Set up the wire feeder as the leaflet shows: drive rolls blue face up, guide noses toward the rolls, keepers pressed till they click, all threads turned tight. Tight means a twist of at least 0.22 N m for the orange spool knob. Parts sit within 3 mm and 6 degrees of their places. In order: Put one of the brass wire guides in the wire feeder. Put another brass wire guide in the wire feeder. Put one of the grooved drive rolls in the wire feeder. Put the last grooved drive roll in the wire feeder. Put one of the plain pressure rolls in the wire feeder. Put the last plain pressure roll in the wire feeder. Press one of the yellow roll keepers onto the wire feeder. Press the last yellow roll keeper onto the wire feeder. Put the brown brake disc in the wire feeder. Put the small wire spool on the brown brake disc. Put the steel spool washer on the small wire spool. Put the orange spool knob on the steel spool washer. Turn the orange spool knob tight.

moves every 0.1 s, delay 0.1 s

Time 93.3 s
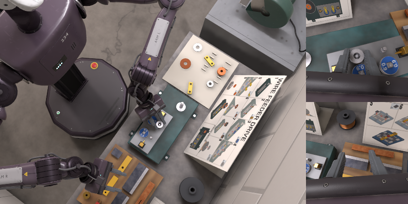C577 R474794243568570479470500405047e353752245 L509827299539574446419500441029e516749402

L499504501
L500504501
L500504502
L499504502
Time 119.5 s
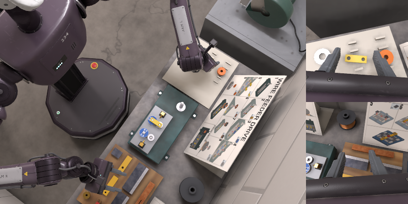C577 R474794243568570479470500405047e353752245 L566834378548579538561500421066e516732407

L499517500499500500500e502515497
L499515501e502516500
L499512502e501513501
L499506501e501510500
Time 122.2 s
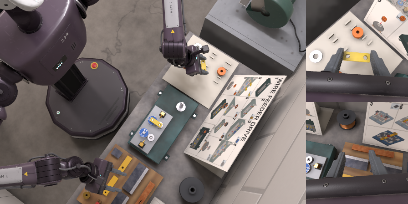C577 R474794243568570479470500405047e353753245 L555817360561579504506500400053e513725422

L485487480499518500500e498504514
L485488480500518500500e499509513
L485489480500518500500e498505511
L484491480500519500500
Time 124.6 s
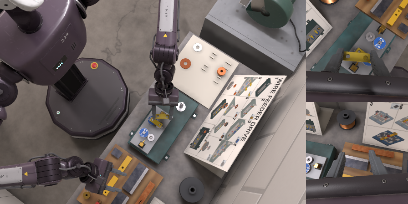C577 R474794243568570478470500405047e353753245 L508812302493580440401500511053e515728413

L481508482500518500500
L481509483499518500500
L482509484499518500500
L483510485500517500500e498503470
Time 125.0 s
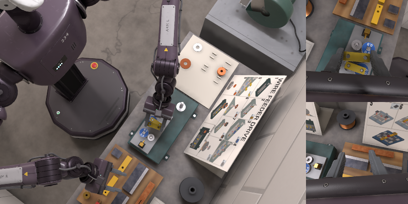C577 R474794243568570479470500405047e353753245 L501815295479579443406500535053e515730405

L485510486500515500500e497503471
L490513492500510500500e498506480
L495514498500505500500e499508488
L499508501e500505495
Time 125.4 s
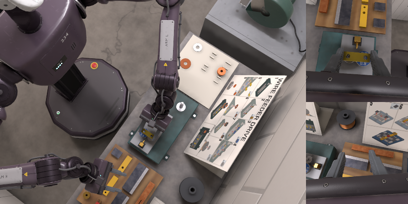C577 R474794243568570479470500405047e353753245 L494821288466580450417500556053e514732393

Le500503497
hold
hold
hold
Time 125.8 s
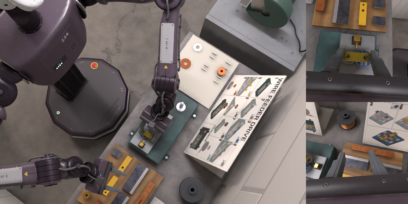C577 R474794243568570479470500405047e353752245 L494823289466580450417500556053e514733393

L499500501
L499500501499500500500
L499501502
L499502502
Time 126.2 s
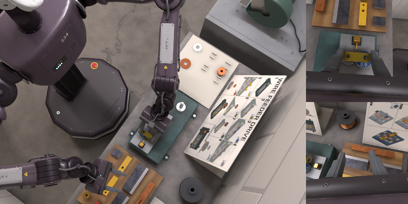C577 R474794243568570479470500405047e353752245 L494823288466579450417500556053e514733393

L500504501
L500505501
L499505501
L499505502
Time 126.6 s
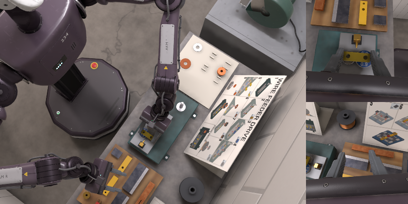C577 R474794243568570479470500405047e353752245 L494825288466579449417500556053e514734392

L499507502
L499510502
L499512502
L499514502
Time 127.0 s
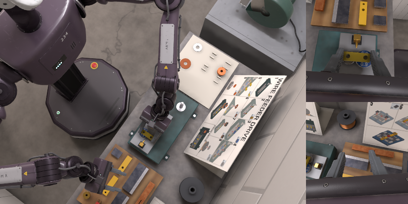C577 R473794243569570478470500405047e353752245 L494825288465579449417500556053e514734392

L499517502
L500519502
hold
hold
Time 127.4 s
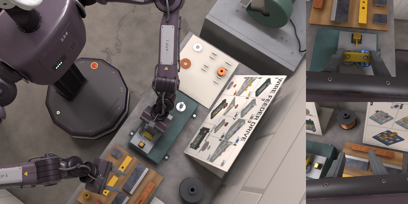C577 R474794243568570479470500405047e353753245 L494827288465578448417500556053e514736392

hold
hold
L500504501
L499500501
L499499501
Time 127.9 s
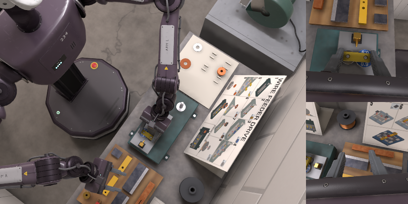C577 R474794243568570478470500405047e353753245 L494827288465578449417500556053e514736392

L499498501
hold
hold
L500499501
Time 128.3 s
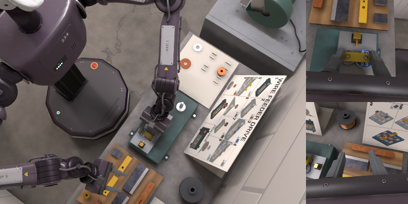C577 R474794243568570479470500405047e353752245 L494827288466579449417500556053e514735392

L500500501500500500510
L500500501500499500508
hold
hold
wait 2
